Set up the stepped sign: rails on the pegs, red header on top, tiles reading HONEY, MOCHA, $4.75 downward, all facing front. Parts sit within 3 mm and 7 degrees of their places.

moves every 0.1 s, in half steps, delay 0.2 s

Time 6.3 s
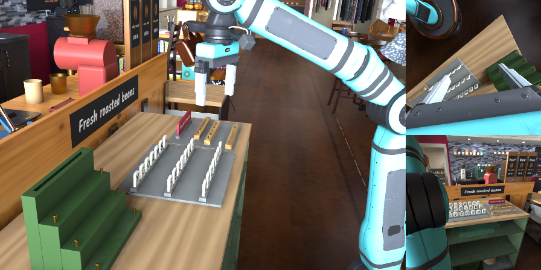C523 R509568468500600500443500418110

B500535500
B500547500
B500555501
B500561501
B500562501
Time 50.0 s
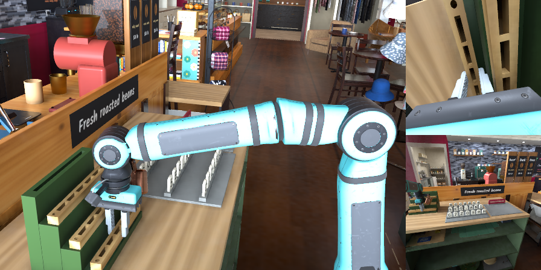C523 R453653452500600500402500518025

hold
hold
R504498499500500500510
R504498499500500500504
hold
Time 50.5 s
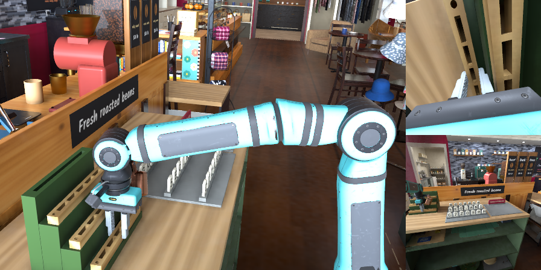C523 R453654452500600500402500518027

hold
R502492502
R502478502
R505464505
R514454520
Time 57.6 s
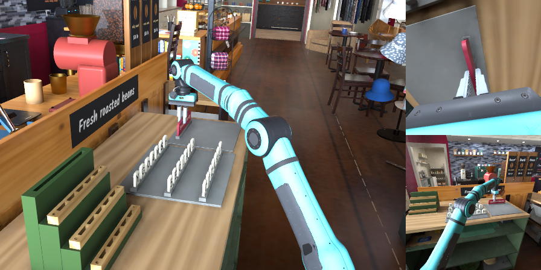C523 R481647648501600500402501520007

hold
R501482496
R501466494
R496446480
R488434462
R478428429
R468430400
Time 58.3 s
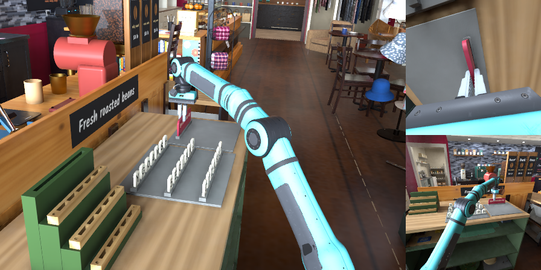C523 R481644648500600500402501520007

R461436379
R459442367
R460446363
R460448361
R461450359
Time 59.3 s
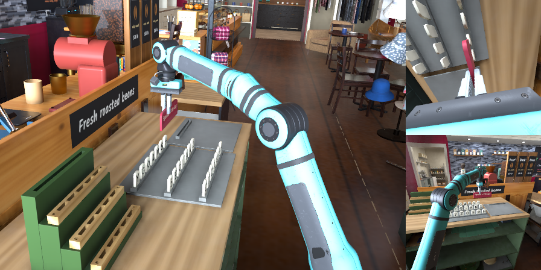C523 R467622602501600500402501520007

R462456357500498502500
R463458359
R463460359
R462460359500500500500
R461462357
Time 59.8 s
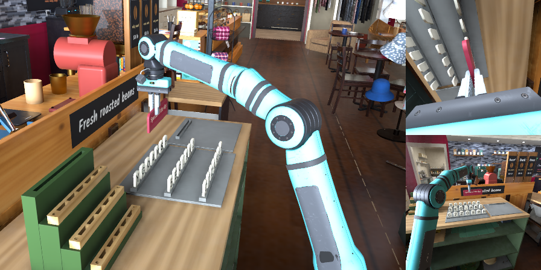C523 R459614574500600501402500519007

R461462357
R461464357
R461464357500498500500
R461466357
R460468359
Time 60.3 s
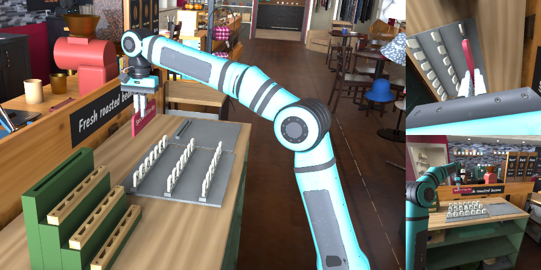C523 R451607546501600502402500519007

R460468359500500500500
R460470359
R458472357
R458474357
R456476358
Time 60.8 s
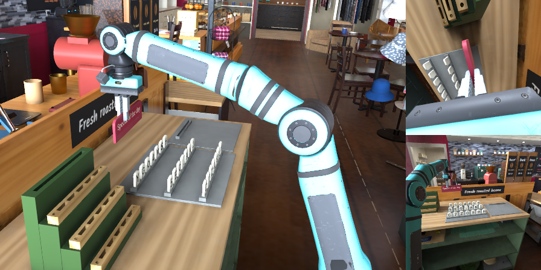C523 R443601518501600502402501519007

R456478358500500500500
R454480358
R454484358
R451488359
R450490361500498502500
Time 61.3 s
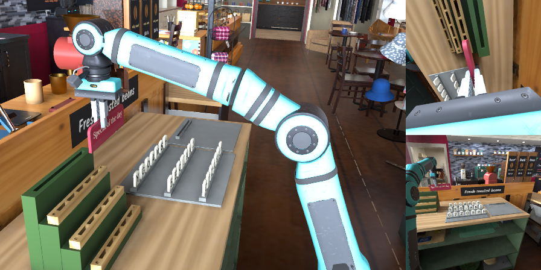C523 R433597490501600503402501519007

R448496362
R449500365
R452506381
R459510402
R473512432
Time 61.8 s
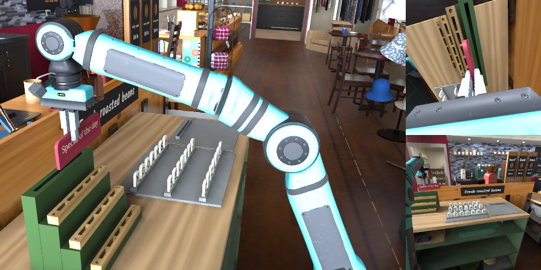C523 R423595462501600504402500518007

R484514458
R494510479
hold
hold
hold
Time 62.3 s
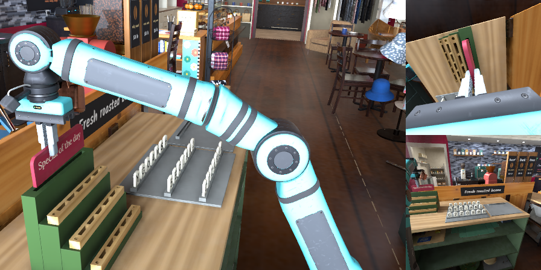C523 R417598448501600503402500518007

hold
hold
hold
R505496503
R507496505
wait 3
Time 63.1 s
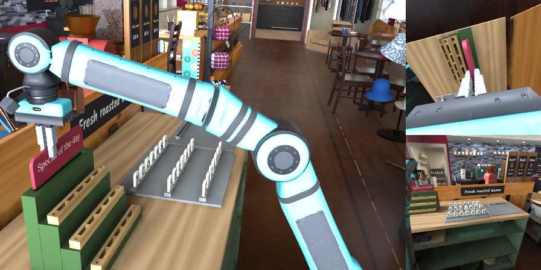C523 R417599448501600503402500518007

hold
R504500501
R504506501
R504510501
R504510499
R504510499
R504508501496500501500
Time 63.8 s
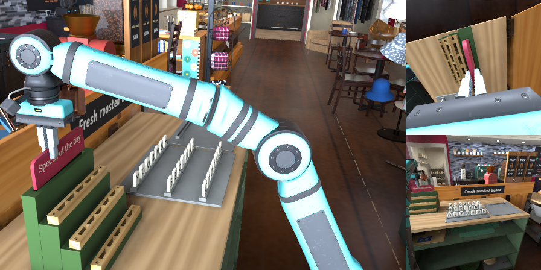C523 R417600448501600503402500518007

R505510503494500501500
R503510504
R505512503
R504510501
hold
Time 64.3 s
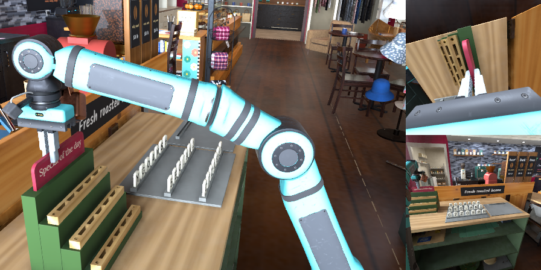C523 R417603448500600501402500518007

hold
hold
R502498500500500498513
hold
hold
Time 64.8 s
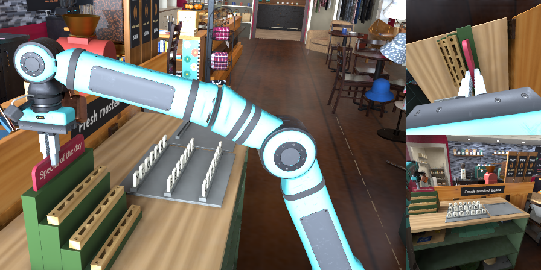C523 R417604448499600500402499518007

hold
R504494501
R504482501
R505466503
R506450509
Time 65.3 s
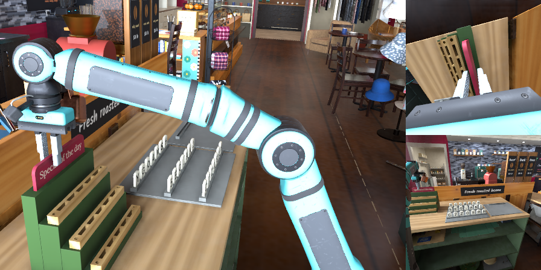C523 R417604448500600500402500518020

R512440522
R523444557
R535454591
R545470620
R549486635
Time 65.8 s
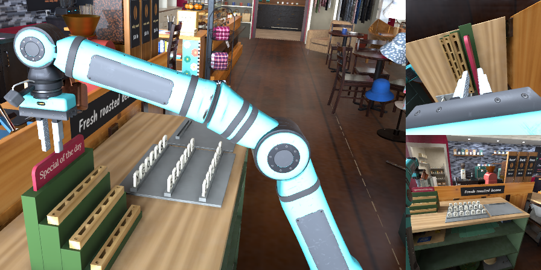C523 R418596451500600500402500518020

R548502642
R549514644
R549524644
R548530642
R546536642
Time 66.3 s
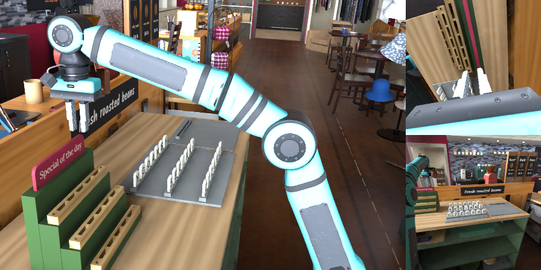C523 R426594477500600500402500518020

R546540640
R546544640
R546546638
R546550638
R546552638
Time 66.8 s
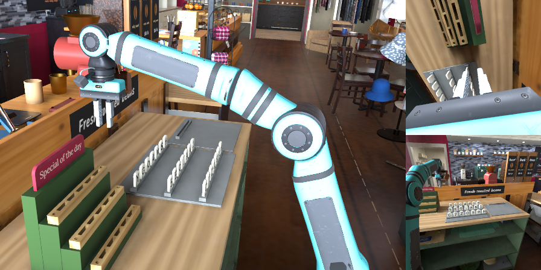C523 R435601505500600500402500518020

R545554636
R545556636
R545556634
R545556634
R545556634
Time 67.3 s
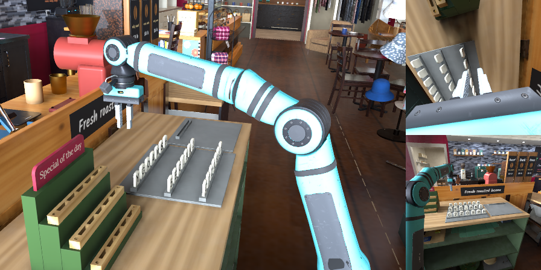C523 R444612533500600500402500518020

R545558634
R545558634
R546558632
R546556632
R548556631
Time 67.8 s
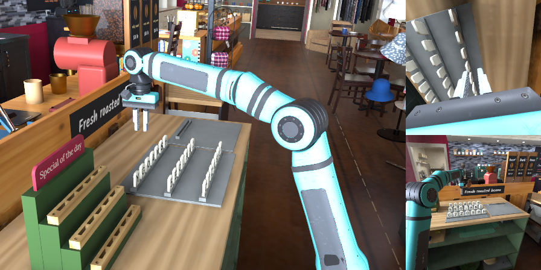C523 R452624559500600500402500518020

R549554633
R550552631
R547548622
R544540606
R535532579
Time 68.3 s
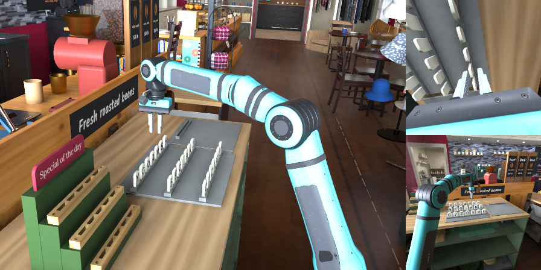C523 R461636586500600500402500518020

R524522553
R513512526
R506504511
hold
hold
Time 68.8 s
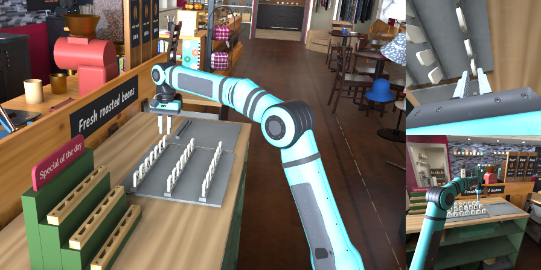C523 R467643602500600500402500518020

hold
hold
hold
R499496496
R497496494
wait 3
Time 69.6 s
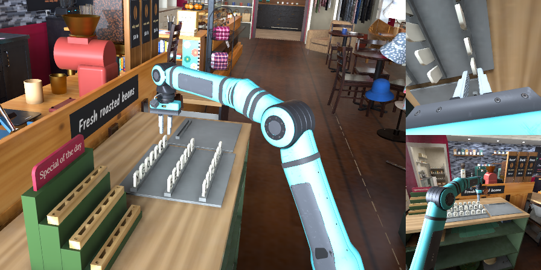C523 R467643602500600500402500518020

R499510496
R499522496
R499530496
R501530496
R501522496
R502514498
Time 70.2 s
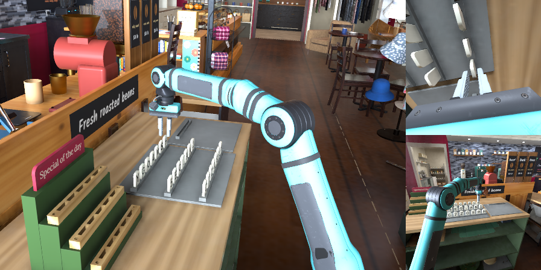C523 R467646602500600500402500518020

hold
hold
hold
R500498498500500500480
hold
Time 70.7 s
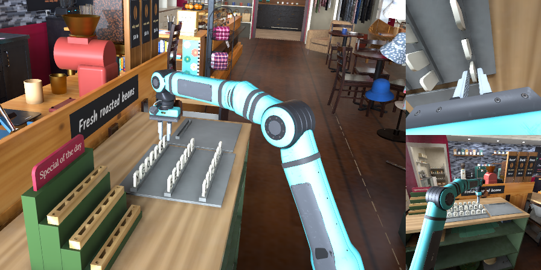C523 R467649602500600500402500518020

hold
hold
R501494496
R501482496
R501460496
R499424494
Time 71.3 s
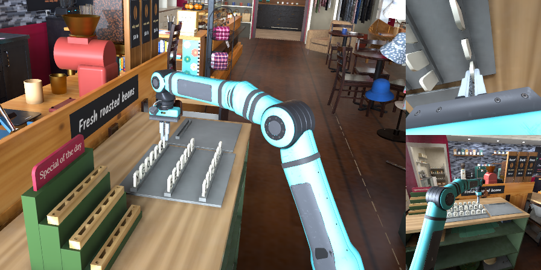C523 R467649602500600500402500518007

R497394486
R492374469
R488370447
R480386416
R474410391502500500500
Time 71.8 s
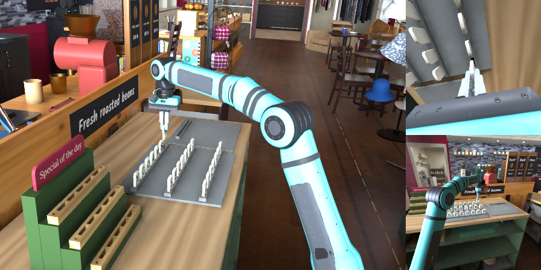C523 R466635600500600500402500518007

R468436370
R465456358
R464472352
R466480350502500500500
R466486350
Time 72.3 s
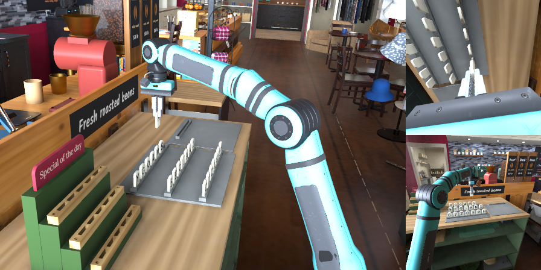C523 R461618580500600501402500518007

R465488350
R465488350
R465488350500500500500
R467488350
R467486350502500500500
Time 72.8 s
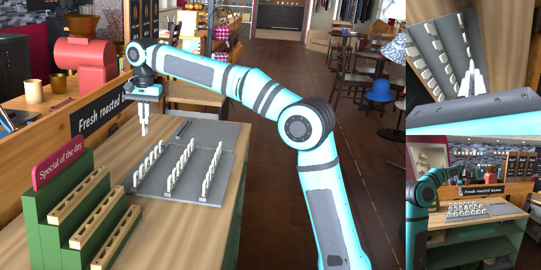C523 R454615551501600503402500518007

R467486352
R467482352
R467484352
R467482352500500500500
R467480352
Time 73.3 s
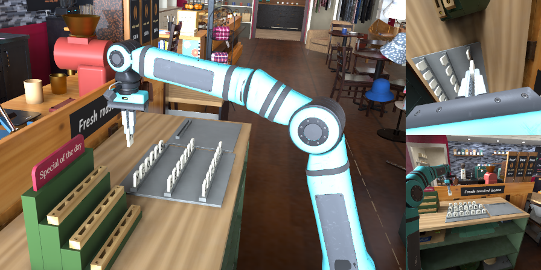C523 R447613521501600504402501518007

R469480351502500502500
R468480351
R468482351
R468482351
R468484351500500500500
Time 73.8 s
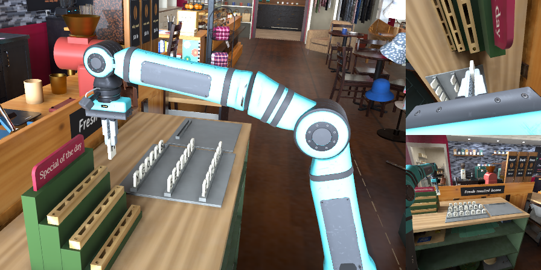C523 R440610491501600506402500518007

R468486351
R466490352
R466496354500500500500
R466504356
R471512369
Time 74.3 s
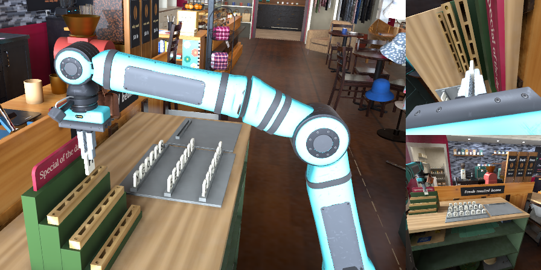C523 R433607461501600507402500518007

R477518388
R484524422
R490524453
R498516478
hold
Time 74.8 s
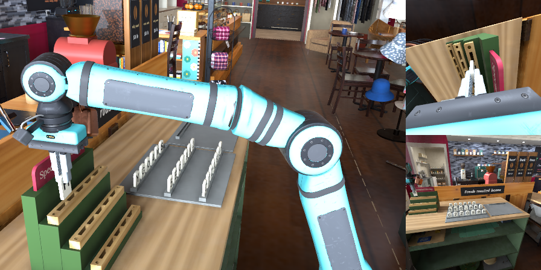C523 R427610437501600507402500519007

hold
hold
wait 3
R505498503
hold
hold
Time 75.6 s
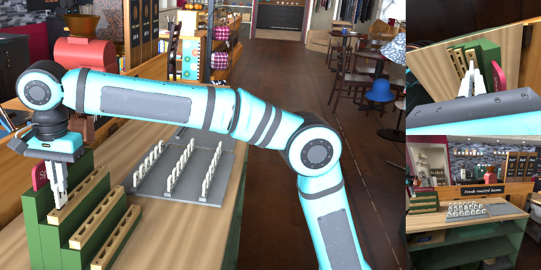C523 R426612434501600507402500518007

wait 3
R502502502502498502500
R502506502
R504506499
R504506499498500500500
R504504501492500502500
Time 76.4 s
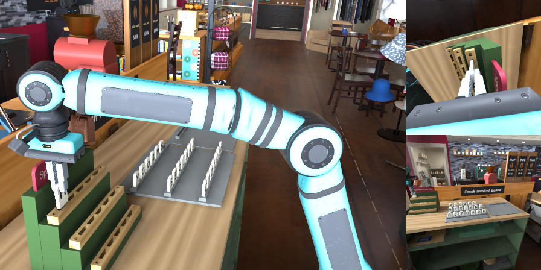C523 R426613434501600507402500518007

R503506504488500502500
R503506506488500502500
R505510503
R504512501
R504512499498500500500
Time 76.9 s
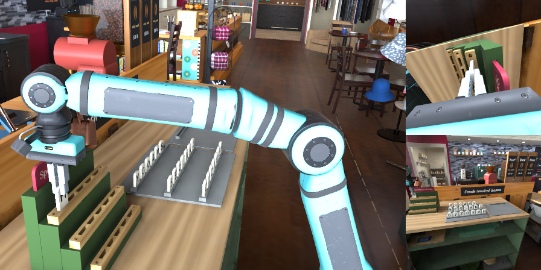C523 R426615435500600503402499518007

hold
hold
hold
R504498501500500500513
hold
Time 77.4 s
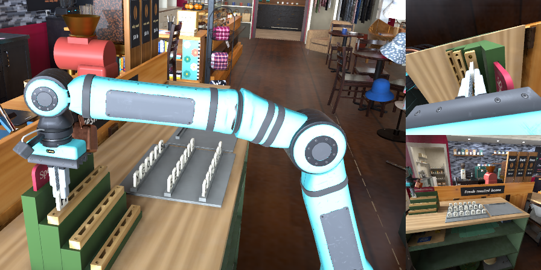C523 R426617435499600501402499518007

hold
hold
hold
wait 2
R502488500
R502472500
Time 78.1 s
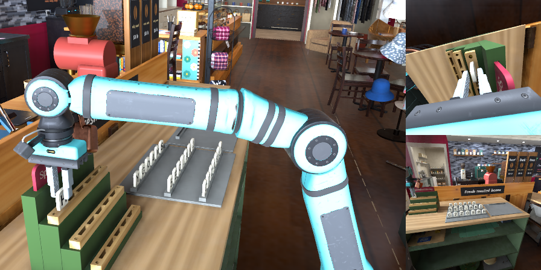C523 R426617435499600501402499518020

R505460507
R511454518
R521460547
R535470581
R545486612
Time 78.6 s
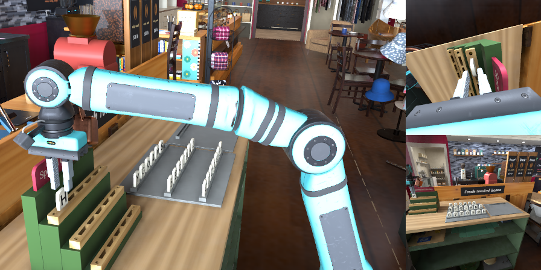C523 R427612436499600501402499518020

R553500631
R552512639
R551524643
R549530644
R545536644
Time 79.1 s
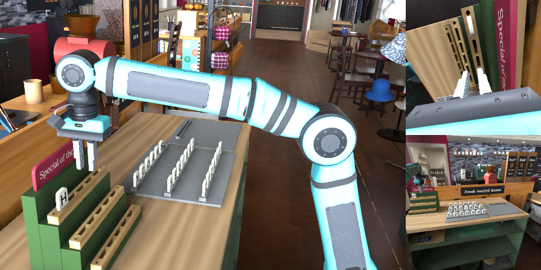C523 R435611459499600500402499518020

R542540643
R540544643500500500500
R540548641
R538548641
R538548642
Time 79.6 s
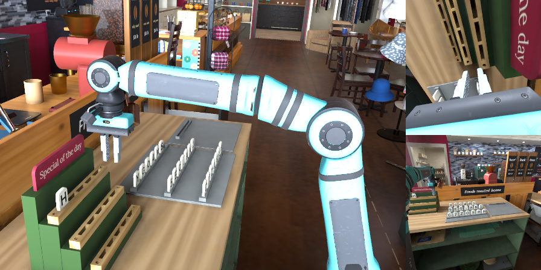C523 R443619487499600500402499518020

R536550642
R534552642
R534552642
R534552642
R534550642
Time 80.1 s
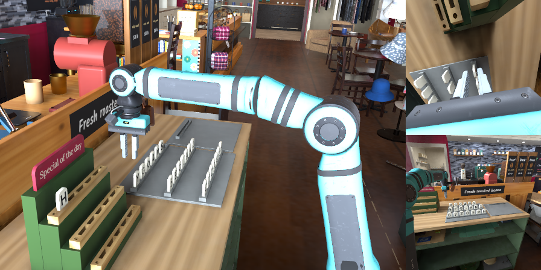C523 R450629515499600500402499518020

R532546634
R530542623
R524536597502500498500
R517528570
R511518541
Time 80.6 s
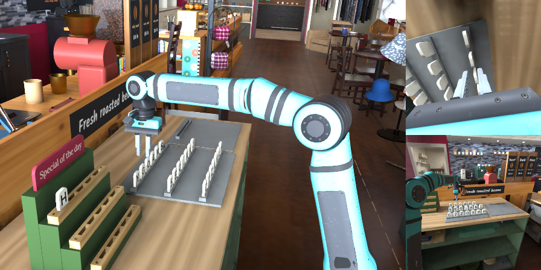C523 R456639542500600500402500518020

hold
hold
hold
hold
hold
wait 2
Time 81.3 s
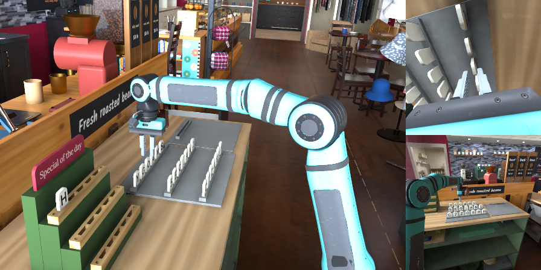C523 R458643549501600500402501518020

R500498498
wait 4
R502510498
R500522498
R500530498
R500530498
